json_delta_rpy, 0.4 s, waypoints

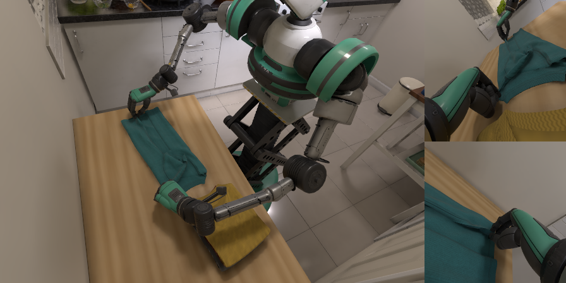R 515 -281 812, 36 2 -93, 93 -2 35, 0, tips 19 44 122, 22 56 125, 5 47 126, -13 47 122, -27 49 110. L 564 114 793, 9 -36 -93, -20 91 -37, 0, tips 21 -44 80, 19 -41 121, 6 -44 75, -10 -40 66, -22 -39 59. Base. Camera 687 429 1485, -43 -49 -76, -83 55 11

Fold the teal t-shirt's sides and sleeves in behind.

{"right": {"position": {"x": -4.4, "y": -6.6, "z": -1.2}, "rotation": {"roll": -0.3, "pitch": -3.0, "yaw": 5.5}, "thumb": {"thumb_x": 0.7, "thumb_y": 25.1, "thumb_z": -13.4}, "index": {"index_x": -2.0, "index_y": -16.6, "index_z": -7.1}, "middle": {"middle_x": 0.3, "middle_y": -8.7, "middle_z": -5.0}, "ring": {"ring_x": 0.0, "ring_y": -0.1, "ring_z": 0.0}, "little": {"little_x": 0.1, "little_y": 0.0, "little_z": 0.0}}, "left": {"position": {"x": 0.2, "y": 0.0, "z": -1.5}, "thumb": {"thumb_x": 0.2, "thumb_y": 0.1, "thumb_z": 0.1}, "index": {"index_x": -0.9, "index_y": -0.6, "index_z": 0.1}, "middle": {"middle_x": 0.0, "middle_y": 0.0, "middle_z": -0.1}, "ring": {"ring_x": 0.0, "ring_y": 0.0, "ring_z": -0.1}, "little": {"little_x": 0.0, "little_y": -0.8, "little_z": 0.2}}, "base": {"forward": 0.1, "left": 0.2, "turn_left": 0.0}}
